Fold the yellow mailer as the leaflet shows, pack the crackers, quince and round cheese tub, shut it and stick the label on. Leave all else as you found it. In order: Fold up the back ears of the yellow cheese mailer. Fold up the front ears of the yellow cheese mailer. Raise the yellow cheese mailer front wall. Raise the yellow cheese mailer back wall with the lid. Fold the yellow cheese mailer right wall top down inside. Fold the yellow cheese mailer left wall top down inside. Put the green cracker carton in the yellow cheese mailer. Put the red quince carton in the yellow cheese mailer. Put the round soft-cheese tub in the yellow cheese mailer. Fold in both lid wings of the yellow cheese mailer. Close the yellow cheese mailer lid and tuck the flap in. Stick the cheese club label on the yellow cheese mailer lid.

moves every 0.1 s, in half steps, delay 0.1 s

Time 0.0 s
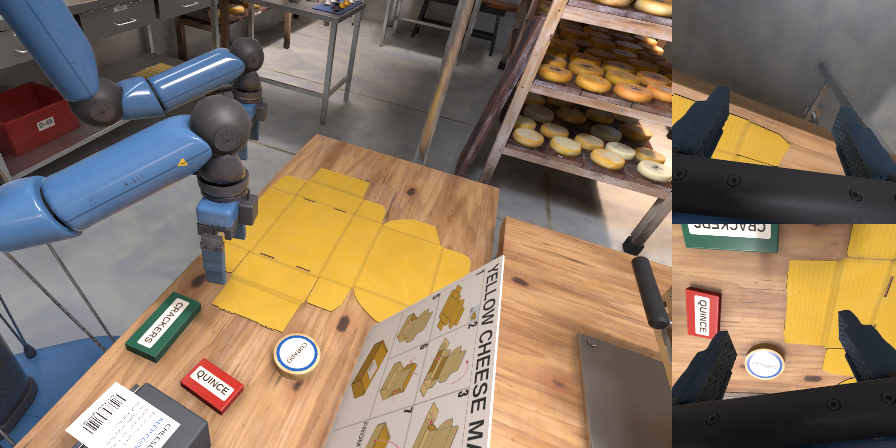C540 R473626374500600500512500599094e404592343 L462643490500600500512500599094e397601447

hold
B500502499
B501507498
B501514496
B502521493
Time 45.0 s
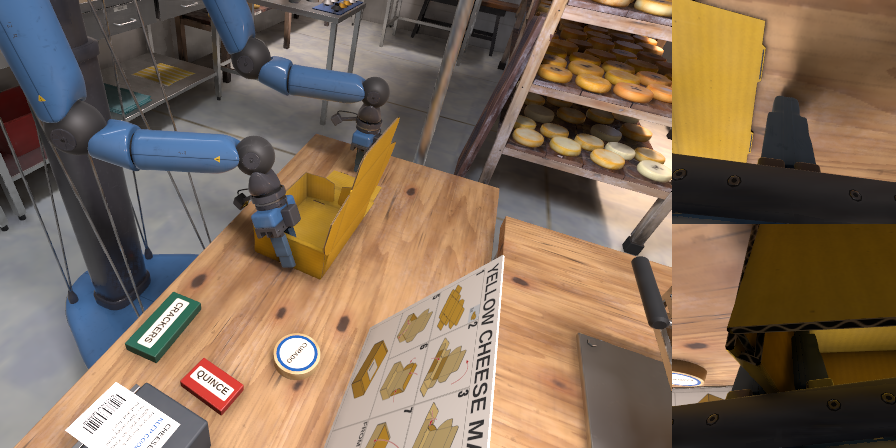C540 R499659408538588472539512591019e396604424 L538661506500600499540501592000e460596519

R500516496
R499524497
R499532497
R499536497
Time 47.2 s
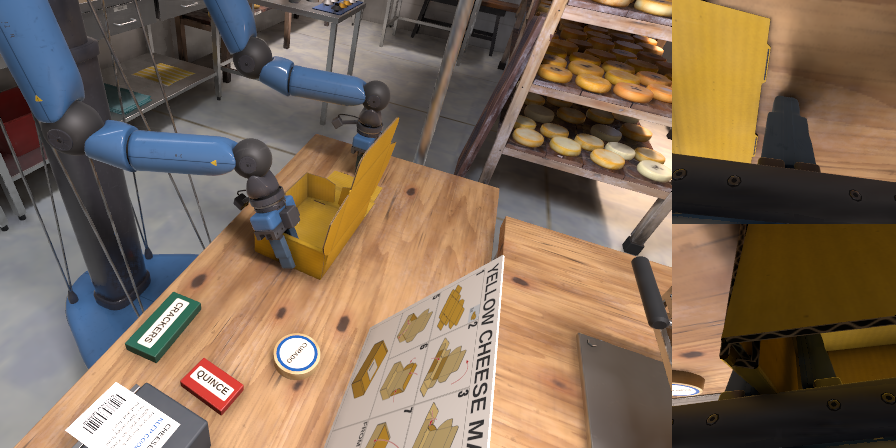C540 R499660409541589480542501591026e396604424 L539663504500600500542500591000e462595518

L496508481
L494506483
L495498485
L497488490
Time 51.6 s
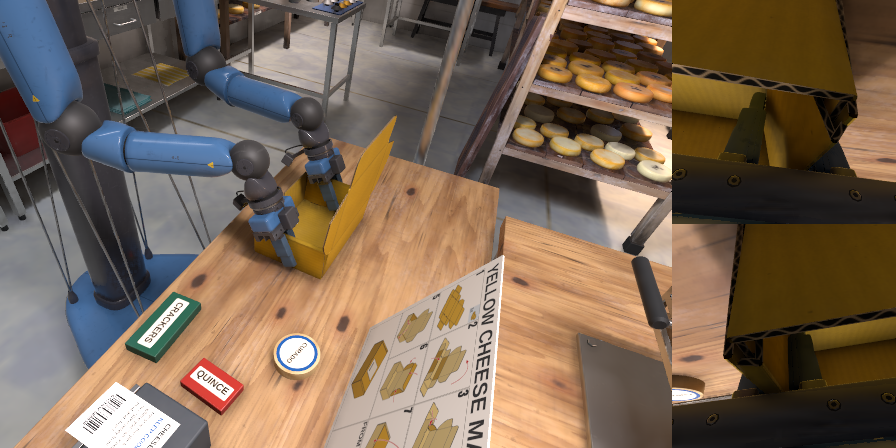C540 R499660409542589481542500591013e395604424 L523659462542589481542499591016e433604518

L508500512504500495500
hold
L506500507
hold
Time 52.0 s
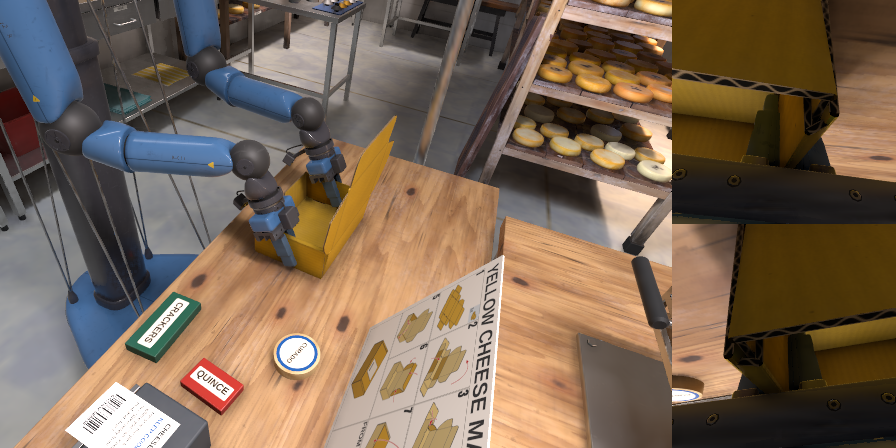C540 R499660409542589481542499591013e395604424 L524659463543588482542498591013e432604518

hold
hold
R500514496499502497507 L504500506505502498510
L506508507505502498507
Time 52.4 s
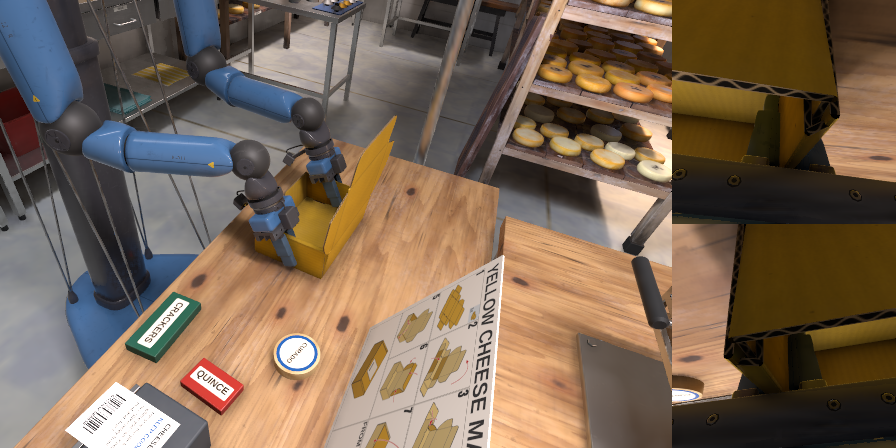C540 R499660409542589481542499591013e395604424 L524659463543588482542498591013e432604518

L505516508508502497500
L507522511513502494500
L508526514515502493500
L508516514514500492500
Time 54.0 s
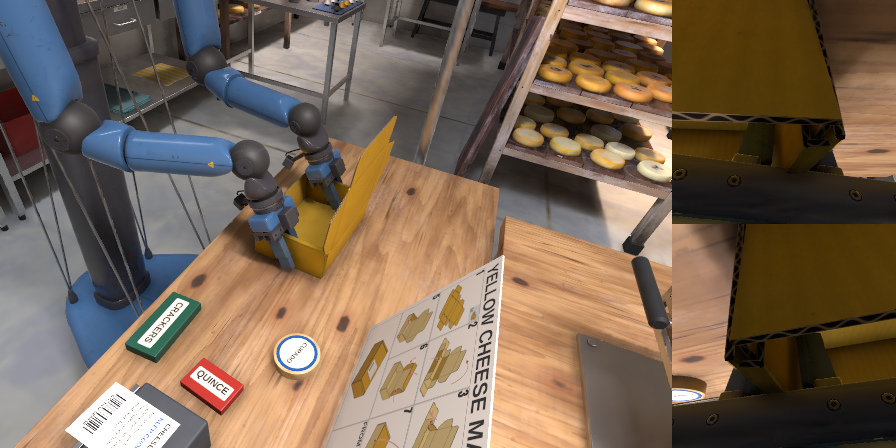C540 R499660409542589481543499590026e396604424 L524661464546588489543489589021e434603516

L506520507501498496500
L504514501497500497500
L503508499496500499500
hold
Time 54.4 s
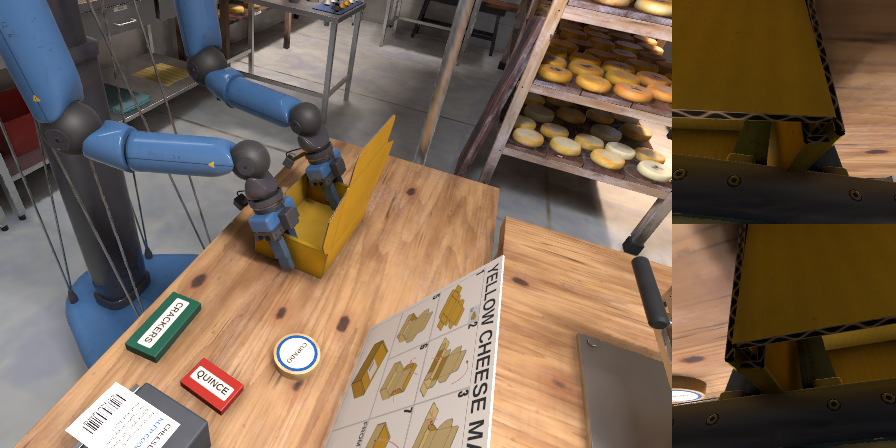C540 R499660409541589480543500591026e395604424 L524660464545589489543489590026e433603517

L504508501
hold
hold
R496486500 L501502496491498501500
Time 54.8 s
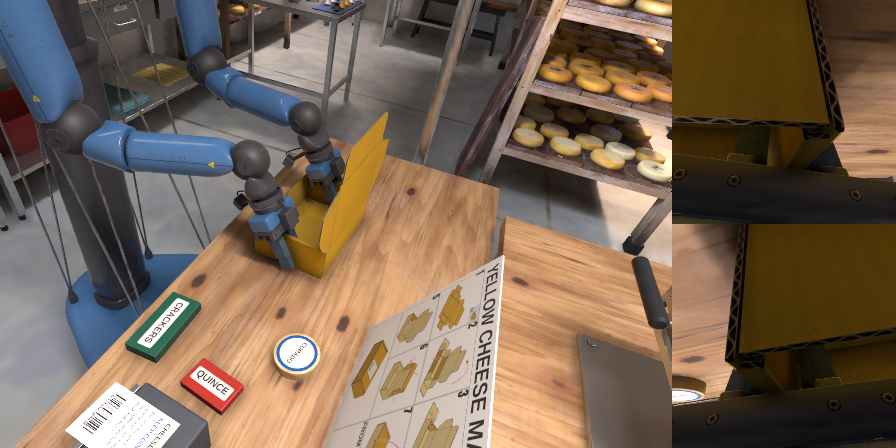C540 R499660409541589480542500591026e395604424 L524660464545588488543490590026e433603517

R490460505 L498494493485498505500
R481432510 L498488493488500504500
R474418513 L495482496490500503500
R476432508501502498500 L489470502493500502500
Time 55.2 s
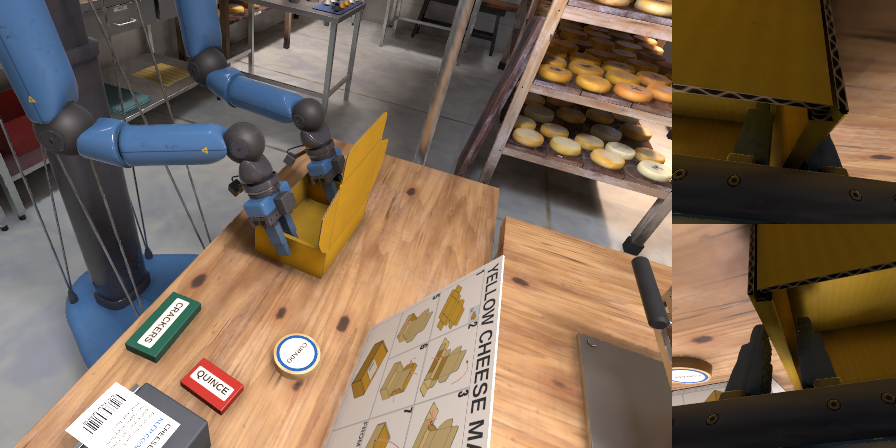C540 R495647411542588480542500591026e390604424 L524658462542589481543499590026e432604518

R485456499502506501500 L485462507
R484474485506514502500 L484458509
R480486473509520504540 L485458507
R470496465511526504540 L487460506
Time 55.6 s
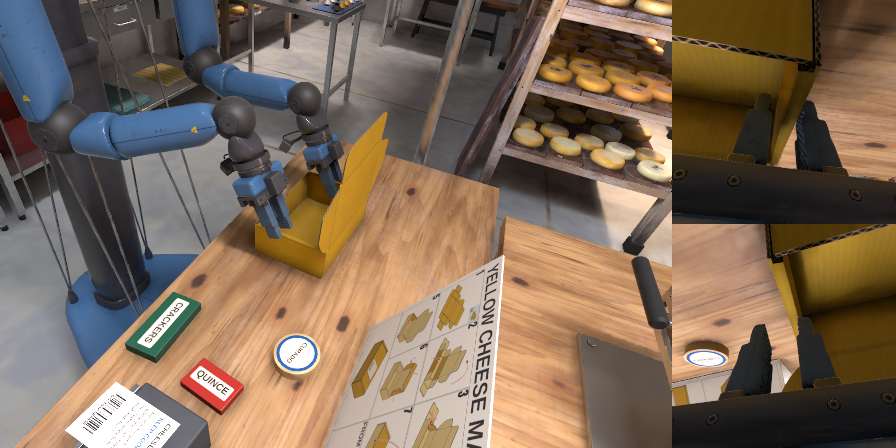C540 R490640407538590480553496585026e390604424 L520648464542588480543500590026e429604520

R465502463512530507540 L487466506
R461508462512532507540 L492468503
R463510462513534505540 L496468500500502500500
R462510464512534507537 L497472501502504501500
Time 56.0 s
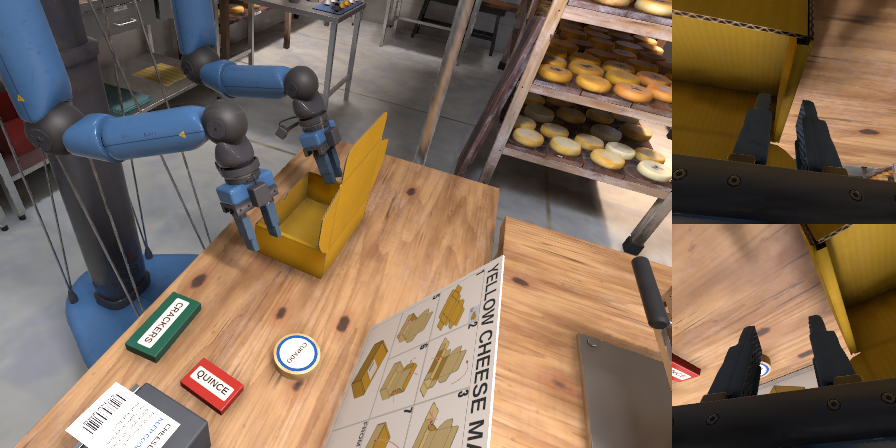C540 R483641399530593481570492571059e388604424 L518641465542588480543500590026e428604521

R463510462511532506500 L495480502503504499500
R463510462511532506500 L491486501503506499500
R462508464511534506500 L489490502503508499500
R460506464511534504500 L488492504503510499500
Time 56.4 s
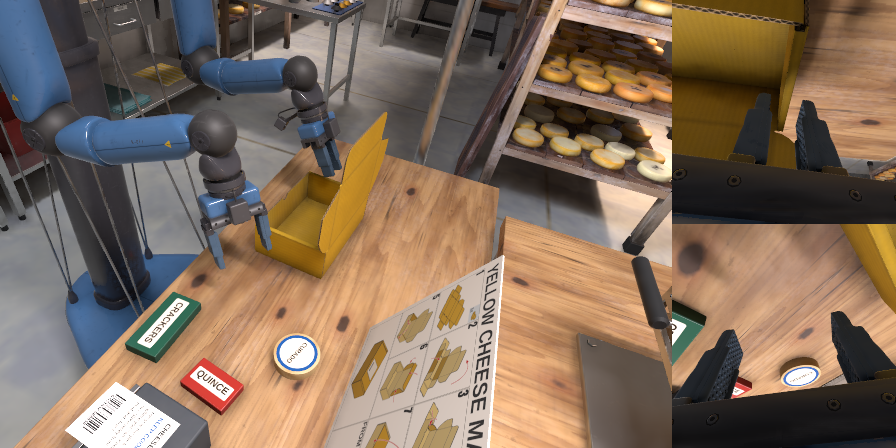C540 R475643391521596483586490550082e387604423 L516637465542589479547498588026e428604521

R461506462511532504500 L486494503504510501500
R463506462509532505500 L490492505502510501500
R463504462509534505500 L493490506500510500500
R463504462509534505500
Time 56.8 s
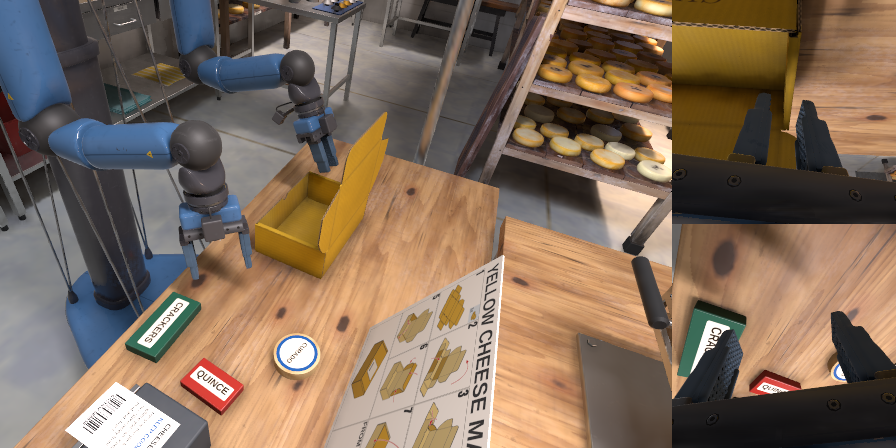C540 R466645382514598486596490525082e387604423 L514636466540589477554497584026e426604522

R463502462511534506500 L500498500500502500500
R464502465511534506500
R464502465509532505500
R464502465509532505500
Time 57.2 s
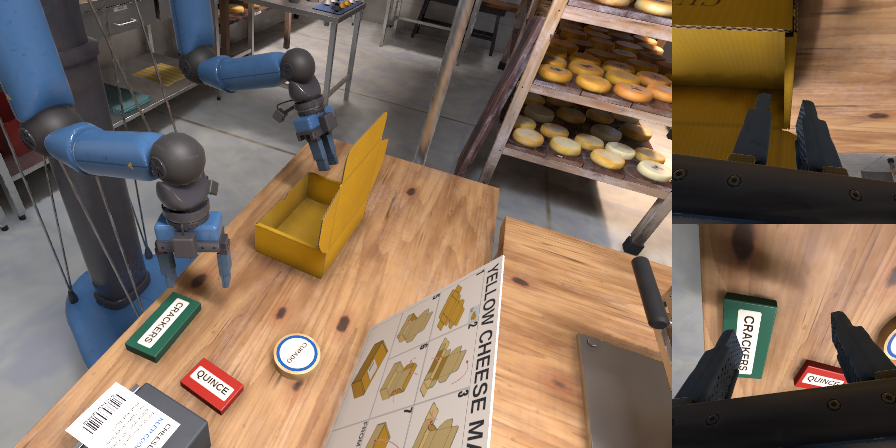C540 R457645373506599492600494496082e388604421 L514635466540589477555497583026e426604522

R463504467509534505500
R463506469509534505500
R464508471509532504500
R471514476507526503500
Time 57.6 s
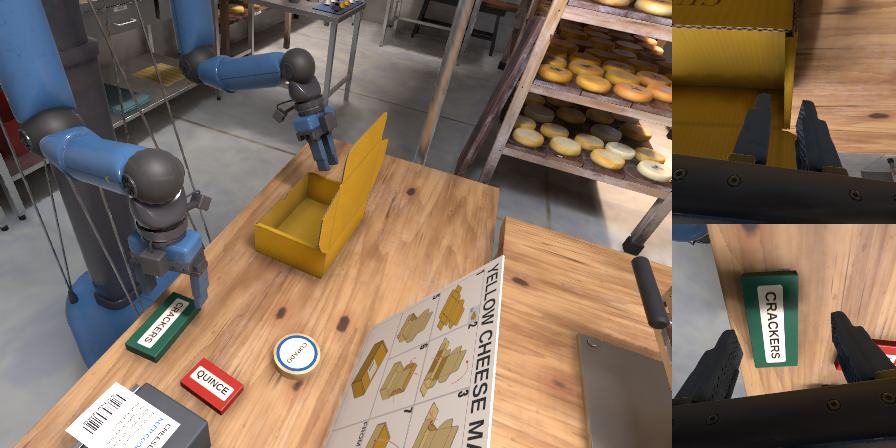C540 R449647366501600498596498471082e389604419 L514635466540589477555497583026e426604522

R479518483505518504500
R488512491501510503500
hold
R500500500500500500500
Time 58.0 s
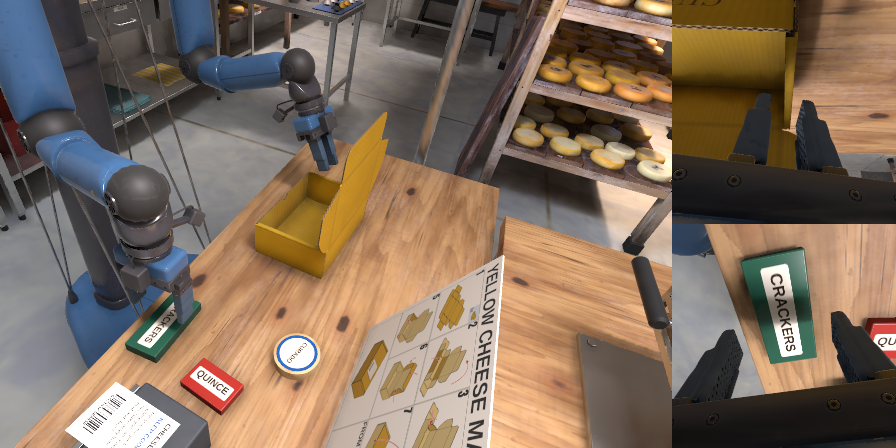C540 R447649364500600500594500465082e390604418 L514635466540589477555497583026e426604522

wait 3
R497498501 L497500501
L496500500
R497498501 L496500500
hold
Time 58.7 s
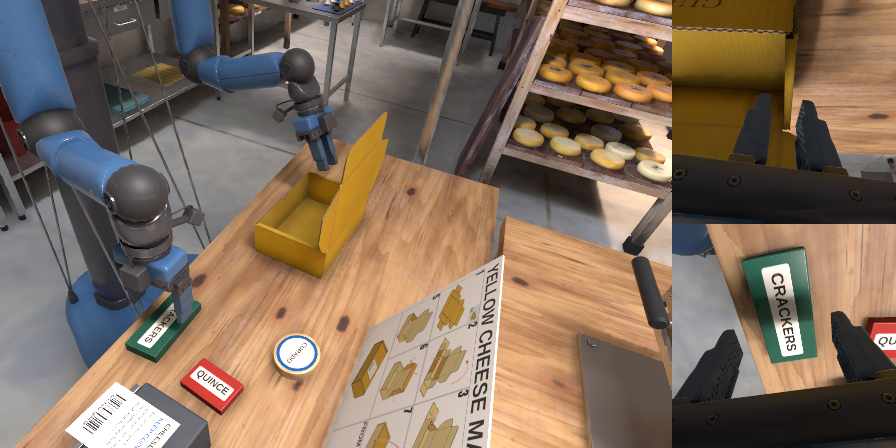C540 R447649364500600500594500465082e389604418 L513635466540589477555497583026e426604522

hold
R500506500
R501532503
R502558505
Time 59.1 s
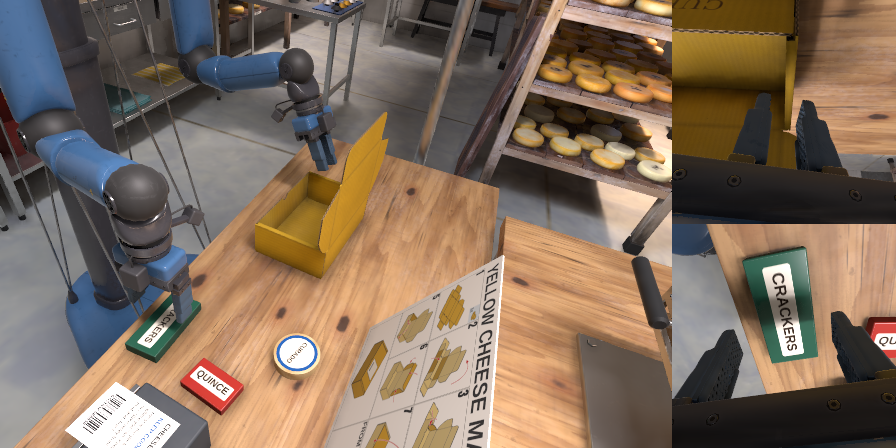C540 R447652365500600500594500465082e389604419 L513635466540589477555497583026e426604522

R503560503
R502550501
R500528500
hold
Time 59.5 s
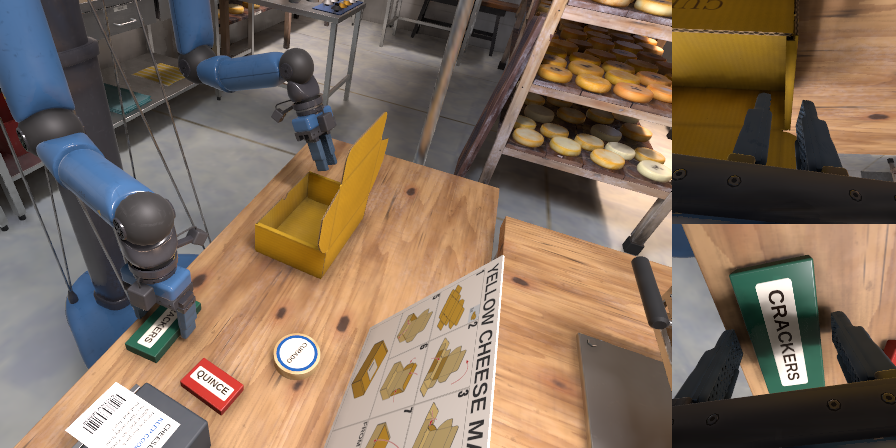C540 R447663365500600500594500465082e389604419 L513635466540589477555497583026e426604522

R500500500
R500500500500502500497
R500498500500502500496
R500498500
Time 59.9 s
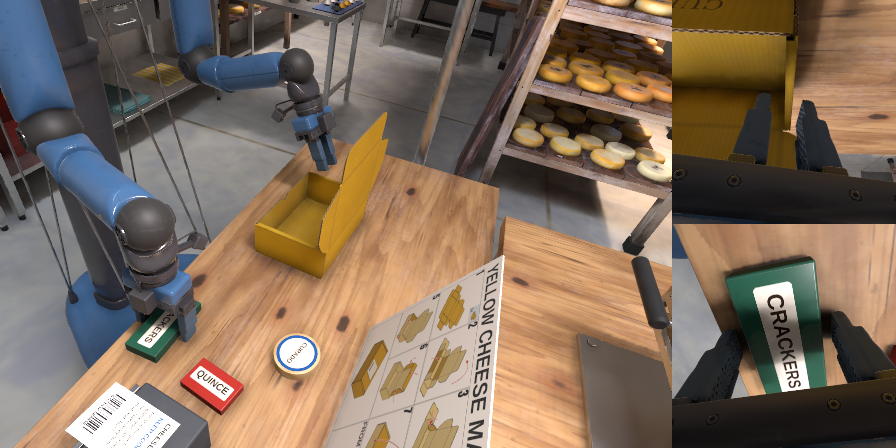C540 R447663365500600500593500464082e389604419 L513635466540589477555497583026e426604522

hold
hold
R500500500500498500497
hold
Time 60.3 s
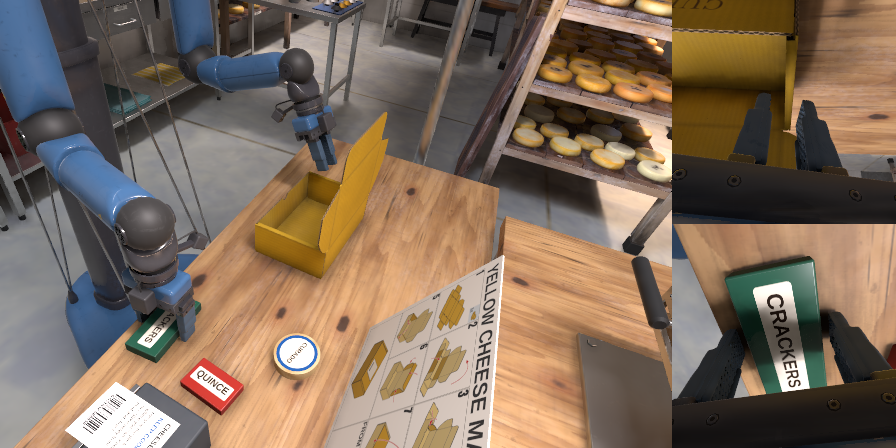C540 R447663365500600500594500465075e388604419 L513635466540589477555497583026e426604522

R500500500500500500497
hold
R500498500500500500497
hold
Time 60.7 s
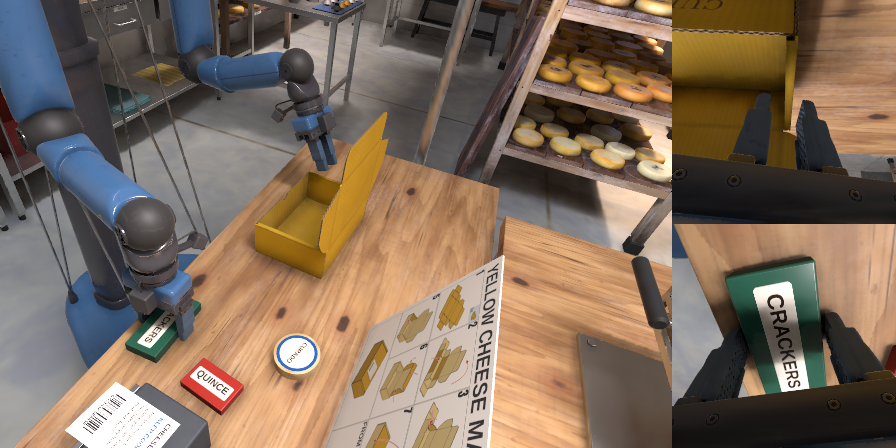C540 R447663365500600500594500465069e389604419 L513635466540589477555497583026e426604522

R500500500500500500497
hold
R500500500500500500497
hold
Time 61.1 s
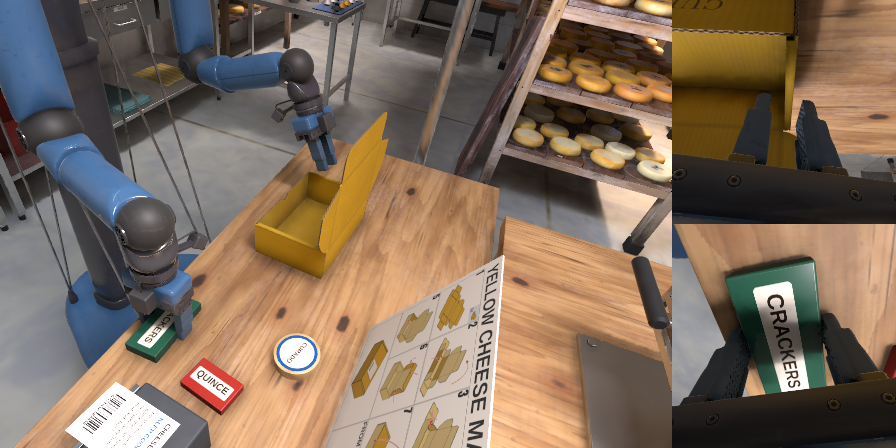C540 R447663365500600500594500465063e389604419 L513635466540589477555497583026e426604522

R500498500500500500497
hold
R500500500500500500497
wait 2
R501494503
